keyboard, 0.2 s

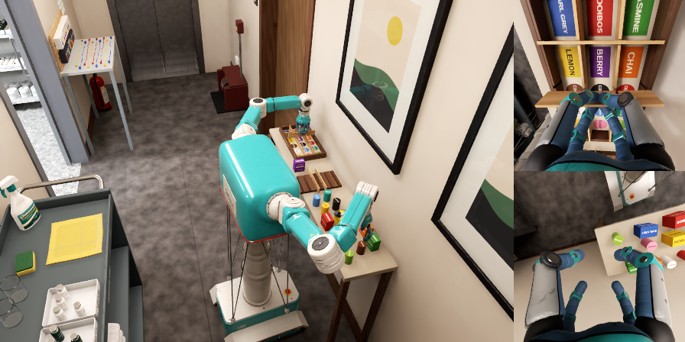R 379 1147 981, 1 100 0, 72 0 70, 59, tips 0 -36 123, 36 0 123, 0 36 123, -36 0 123. L 267 1338 1943, -3 100 -4, 51 5 86, 2, tips 0 7 122, 8 0 122, 0 -8 122, -8 0 122. Base. Camera 2276, 0 65 76, 100 1 0

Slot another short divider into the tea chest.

L> f2 s1 x2
